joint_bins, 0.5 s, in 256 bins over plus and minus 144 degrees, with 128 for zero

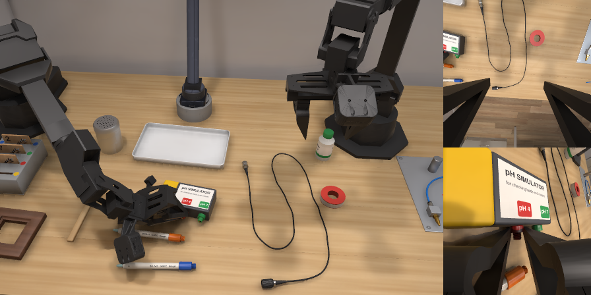R joints 42 46 70 53 60 18, 388 19 22, -30 66 -69, 15 75 65, 15. L joints 32 3 81 -1 96 34, 378 278 254, 1 2 -100, -4 100 2, 66. Camera 870 134 662, -74 -5 -67, -7 100 1

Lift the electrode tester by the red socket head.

132 123 129 117 124 117 39 128 128 128 128 128 128 255
